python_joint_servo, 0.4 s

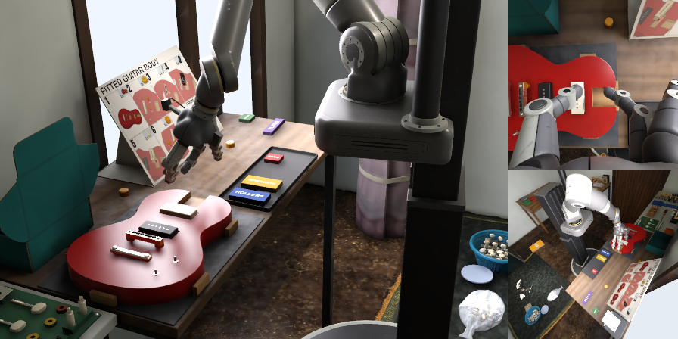R joints 39 50 63 140 83 -59 50, 496 95 133, 43 -5 -90, -25 -97 -7, 37, tips 0 -31 176, 30 125 157, 0 29 178, -30 125 157. Torso joints 841. Base. Camera -62 1448 855, 24 -86 -45, -97 -25 -3
arm.servo_j([0.684, 0.879, 1.091, 2.447, 1.456, -1.030, 0.879])
arm.gripper.move(0.037)
arm.move_thumb(0.000, -0.031, 0.176)
arm.move_index(0.030, 0.125, 0.157)
arm.move_middle(0.000, 0.029, 0.178)
arm.move_ring(-0.030, 0.125, 0.157)
torso.move(0.841)
base.move(0.000, 0.000, 0.000)

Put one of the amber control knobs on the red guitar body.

arm.servo_j([0.780, 0.986, 1.040, 2.250, 1.430, -0.923, 0.831])
arm.gripper.move(0.038)
arm.move_index(0.030, 0.124, 0.157)
arm.move_middle(0.000, 0.030, 0.178)
